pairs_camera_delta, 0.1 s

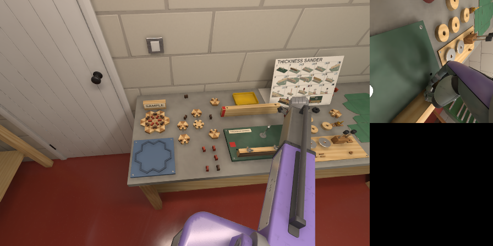R 546 113 900, -37 90 24, 87 24 42, 2, tips 15 33 122, 16 63 122, 6 37 86, -9 32 78, -18 32 70. Base. Camera 831, 0 -60 -80

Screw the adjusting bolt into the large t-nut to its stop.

position x=-4 y=+0 z=+0 rotation rx=+5.4 ry=+23.9 rz=-18.2 grip=-2 thumb thumb_x=+2 thumb_y=+14 thumb_z=-5 index index_x=+2 index_y=-12 index_z=-3 middle middle_x=+0 middle_y=-2 middle_z=-4 ring ring_x=+0 ring_y=-1 ring_z=-4 little little_x=+2 little_y=-1 little_z=-4 | base forward=+0 left=+0 turn_left=+0.0
